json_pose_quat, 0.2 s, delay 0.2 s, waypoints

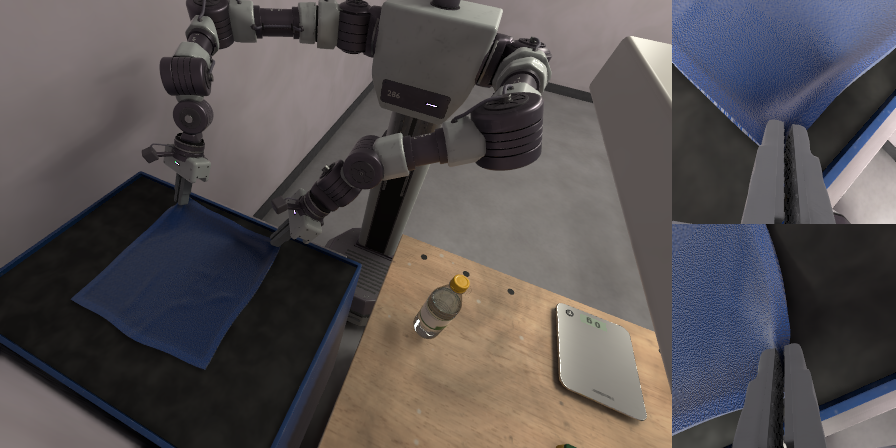R 589 -433 33, 45 -9 -89, -22 -98 0, 5. L 586 -167 35, 36 -52 -77, -82 -57 0, 4. Camera 934 97 613, -62 -21 -76, -41 91 9
{"right": {"position": [0.589, -0.433, 0.033], "rotation": [0.023, 0.966, -0.106, 0.234], "gripper": 0.005}, "left": {"position": [0.586, -0.167, 0.035], "rotation": [0.158, 0.833, -0.438, 0.299], "gripper": 0.004}}

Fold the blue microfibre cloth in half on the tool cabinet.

{"right": {"position": [0.589, -0.433, 0.073], "rotation": [0.034, 0.953, -0.112, 0.279], "gripper": 0.004}, "left": {"position": [0.587, -0.167, 0.075], "rotation": [0.157, 0.832, -0.441, 0.297], "gripper": 0.000}}
